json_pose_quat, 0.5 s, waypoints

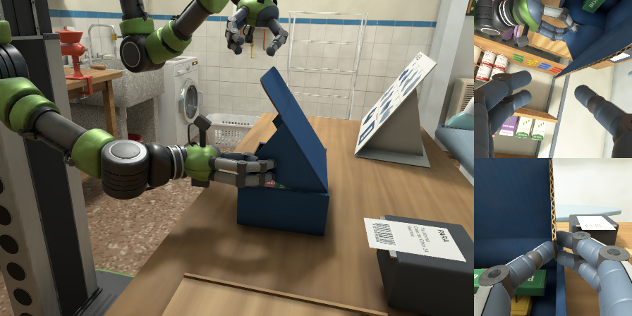R 586 -195 973, 100 9 -1, 9 -99 6, 0, tips 0 -5 144, 12 9 146, -12 10 145. L 525 -42 1161, 14 -81 -57, 95 27 -15, 45, tips 0 32 145, 12 -31 146, -12 -30 147. Base. Camera 666 -734 1206, -22 90 -37, 97 25 3
{"right": {"position": [0.586, -0.195, 0.973], "rotation": [0.009, -0.708, -0.052, -0.704], "gripper": 0.000, "thumb": [0.000, -0.005, 0.144], "index": [0.012, 0.009, 0.146], "middle": [-0.012, 0.010, 0.145]}, "left": {"position": [0.525, -0.042, 1.161], "rotation": [0.326, 0.507, 0.726, -0.330], "gripper": 0.045, "thumb": [0.000, 0.032, 0.145], "index": [0.012, -0.031, 0.146], "middle": [-0.012, -0.030, 0.147]}, "base": [0.000, 0.000, 0.000]}

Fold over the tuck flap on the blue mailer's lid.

{"right": {"position": [0.587, -0.196, 0.972], "rotation": [0.008, -0.708, -0.055, -0.704], "thumb": [0.000, 0.013, 0.133], "index": [0.012, -0.019, 0.130], "middle": [-0.012, 0.007, 0.144]}, "left": {"position": [0.606, -0.088, 1.140], "rotation": [0.051, 0.693, 0.718, -0.033], "gripper": 0.046, "thumb": [0.000, 0.032, 0.146], "index": [0.012, -0.031, 0.147], "middle": [-0.012, -0.031, 0.147]}}
